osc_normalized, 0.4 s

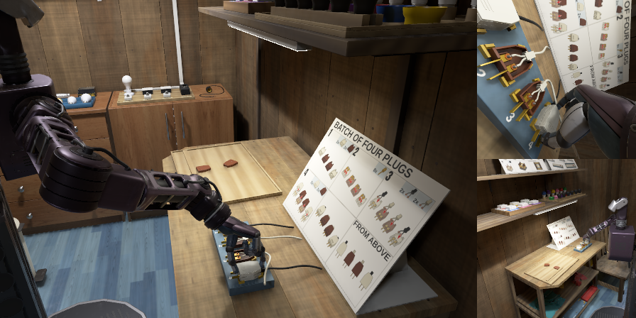R 366 -523 47, -16 -49 -86, 94 -33 2, 30, tips 12 10 104, 12 67 105, 6 37 56, -8 35 50, -18 34 45. Base. Camera 19 -1019 587, 50 76 -42, 83 -56 -2

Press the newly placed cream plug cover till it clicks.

[0.000, 0.000, 0.000, 0.000, 0.000, 0.000, 0.07, 0.002, -0.038, 0.000, -0.002, 0.039, -0.001, 0.000, 0.000, 0.000, 0.000, -0.009, 0.001, -0.001, -0.007, 0.006, 0.000, 0.000, 0.000]
